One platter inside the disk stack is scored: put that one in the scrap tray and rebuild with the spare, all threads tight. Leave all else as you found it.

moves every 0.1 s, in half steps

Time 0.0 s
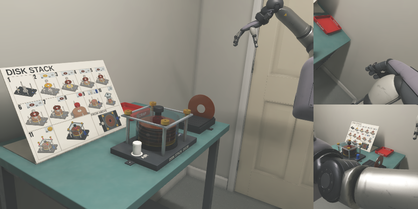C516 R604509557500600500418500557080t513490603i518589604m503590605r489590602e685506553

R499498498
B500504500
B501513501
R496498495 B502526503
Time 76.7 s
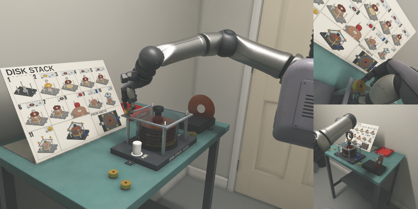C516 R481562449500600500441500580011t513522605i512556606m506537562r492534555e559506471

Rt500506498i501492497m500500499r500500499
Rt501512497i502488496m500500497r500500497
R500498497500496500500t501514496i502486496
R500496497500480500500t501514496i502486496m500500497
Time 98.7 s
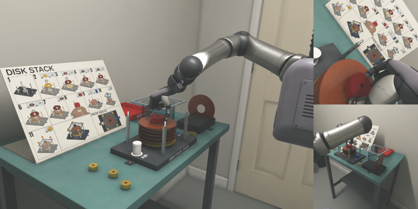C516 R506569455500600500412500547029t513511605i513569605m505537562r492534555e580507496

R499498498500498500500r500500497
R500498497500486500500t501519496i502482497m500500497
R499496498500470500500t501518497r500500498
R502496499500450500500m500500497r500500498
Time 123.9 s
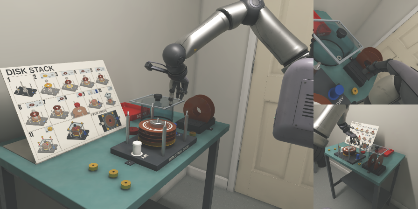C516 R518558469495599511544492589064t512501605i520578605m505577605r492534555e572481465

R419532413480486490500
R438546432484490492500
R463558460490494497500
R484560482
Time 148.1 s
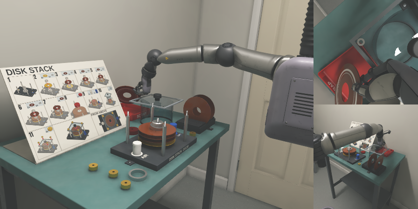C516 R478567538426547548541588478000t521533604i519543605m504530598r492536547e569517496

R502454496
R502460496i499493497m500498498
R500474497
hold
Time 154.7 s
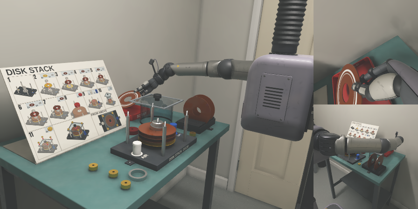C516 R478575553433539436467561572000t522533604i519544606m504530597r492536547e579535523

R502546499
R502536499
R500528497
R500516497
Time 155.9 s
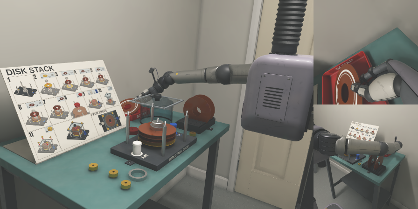C516 R478584554433538436466561572000t523531604i520546605m504531597r492536547e577540522

Rt499496500i500505500m500505501
Rt495494500i500508500m500514505r500499504
Rt493497500i500506500m500515506r500498505
Rt493498500i500503500m501514506r500499507
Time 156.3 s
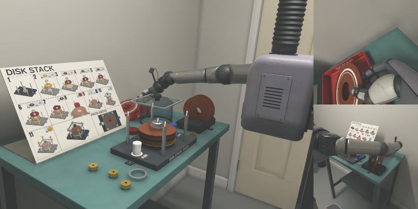C516 R478584554433538436466561572011t517526604i520553605m504545603r492534551e577540522

Rt495500500m501509503
R502496499t497500500i500499500r500500503
R507496502t498500500r500500502
R513492510m500501501
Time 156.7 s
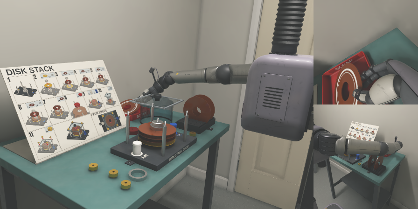C516 R478583554433538436466561572014t514526604i520553606m505552605r492534555e577540522

R517486517
R521474522
R523448521
R523422521503502498500
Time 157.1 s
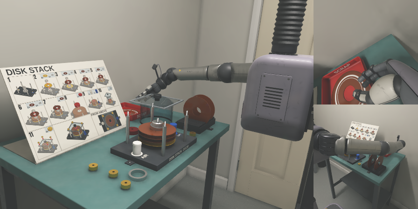C516 R482578558433538437466561572014t513526604i520553606m505552605r492534555e579538523

R527400517510510487500
R532394513518522477500
R535406504525532467500
R533426498530538463500
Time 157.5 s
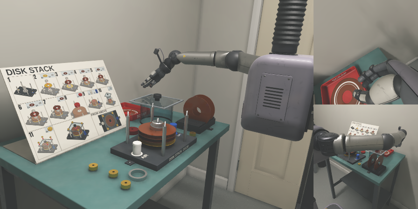C516 R488561561432555451485555582014t513526604i520553606m505552605r492534555e587525526

R528442494530538463500
R521452495528534467500
R515464496521526475500
R510476497515518484500
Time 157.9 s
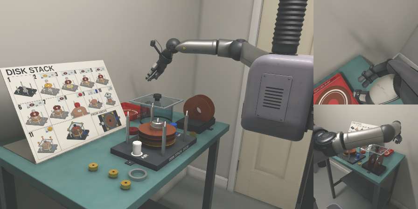C516 R491555561436572472510543590014t513526604i520553606m505552605r492534555e588514525

R506488498508510491500
R503494498
hold
hold
B499500500
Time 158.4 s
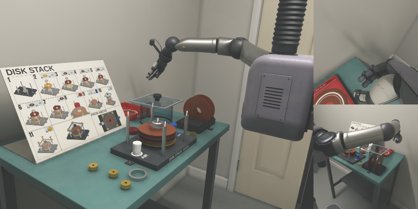C516 R492553562438575478515539591014t513526604i520553606m505552605r492534555e588512524

B491503500
B477508499
B463514499
B457516499
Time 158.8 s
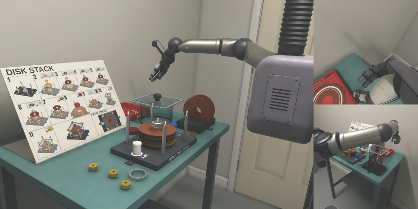C516 R497554556438575478515540591014t513526604i520553606m505552605r492534555e594512517

B460514499
B472510499
hold
hold
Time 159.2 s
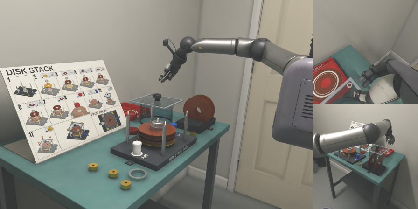C516 R507552543437575478515539591014t513526604i520553606m505552605r492534555e602512507

hold
hold
hold
hold
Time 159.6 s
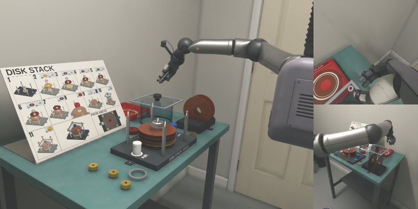C516 R506553545438575478515539591014t513526604i520553606m505552605r492534555e601512507

hold
hold
hold
hold
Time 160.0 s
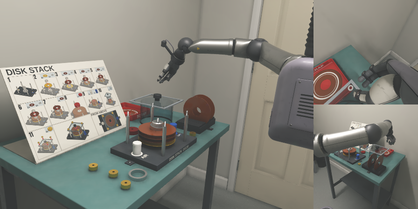C516 R506553545438575478516539591014t513526604i520553606m505552605r492534555e601512507

R502494496t500499500m500501500
R504484495t500498500i500502500m500502500
R511472492502502499500
R540474477507508492500i500501500
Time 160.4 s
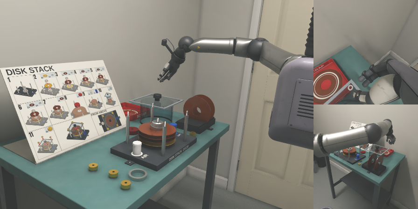C516 R506551545438575478516539591017t513524604i520554606m505554605r492534555e602511507

R576486461512514486500
R607500445517520480500
R621510437518522477500
R625514434519524476500
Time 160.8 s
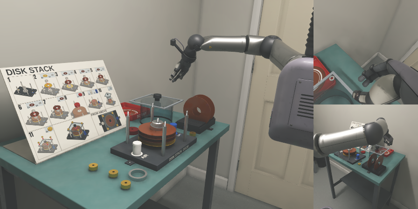C516 R523551538444583492529529591017t513524604i520554606m505554606r492534555e615508508

R627518433520524473500
R629518432520524473500
R627518433520524473500
R618522437518524477500
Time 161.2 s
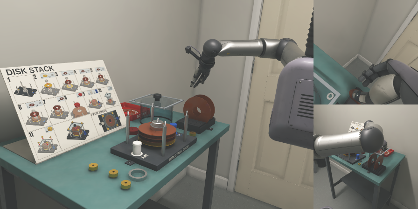C516 R546554527458590510545512588017t513524604i520554606m505554606r492534555e629511507

R602526446516520478500
R570532463511514484500
R537536480506508491500
R513528490
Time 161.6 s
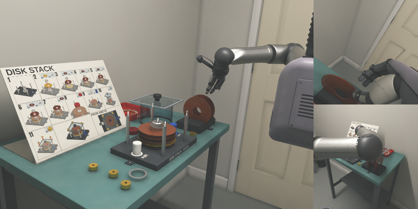C516 R560559520468592521554500584017t513524604i520554606m505554606r492534555e635515507

hold
hold
hold
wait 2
R497498500
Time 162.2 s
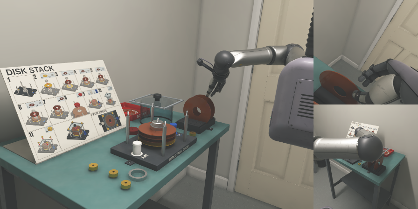C516 R561561520468593521555500584017t513524604i520554606m505554606r492534555e635515507

Re498508501
R497500500
hold
hold
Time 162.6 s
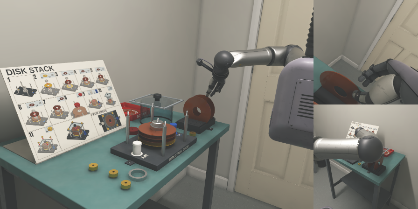C516 R560562520468593521555500584017t513524604i520554606m505554606r492534555e634516507

R499498498
hold
R498504501
R495512506
R493522510
R490526510
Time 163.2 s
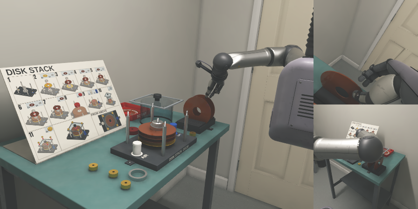C516 R560564522468593520555500584017t513524604i520554606m505554606r492534555e634516507

R492522506
hold
hold
hold
R499498498t500504500i500495500m500495500
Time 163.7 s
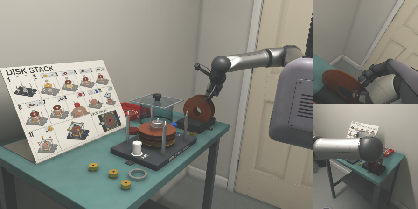C516 R559566522468593521555500584017t513524604i520554606m505554606r492534555e633516508

Rt500505500i500494500
Ri500494500m500494500
Rt500505500i500494500m500494500
Rt500504500i500494500m500494500
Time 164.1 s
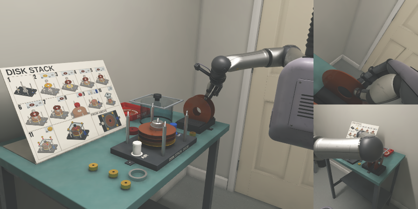C516 R559566522468593521555500584006t513529604i520548606m505548606r492534555e633516508

Rt500504500i500494500m500494500
R499496498t500504500
R499482498t500501500m500499499
R499464498t500508497i499496498m500497497r500500499
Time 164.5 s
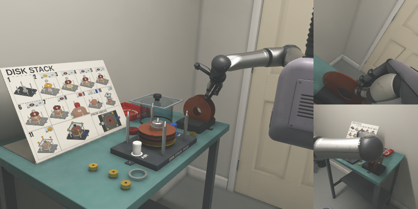C516 R559565522468593520554500584000t513531605i520543606m505544606r492534555e633516508

R500444497t501515494i498493497m500493496r500500497
R500426497t502519492i497491496m499492496
R500400497m499492496
R496378495i498490496m499492496r500500498
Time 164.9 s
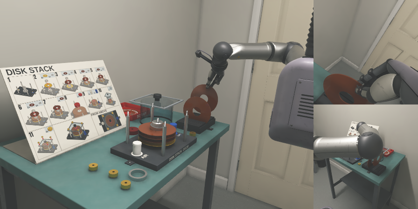C516 R559551522468593521555500584000t513533604i519543606m504543605r492534552e634513507

R492366483498504507500i498490496r500500498
R484370469494510519500r500500498e489444486
R474408445489518536500
R464454425484524549500r500500498
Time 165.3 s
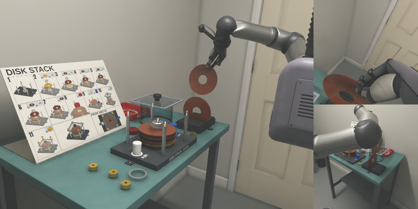C516 R555531516457588519560512579000t513533604i520542605m505543605r492534550e632505505

R456494411482528556500
R453514407480530557500
R453524407479530558500r500501498
R455526406479530558500
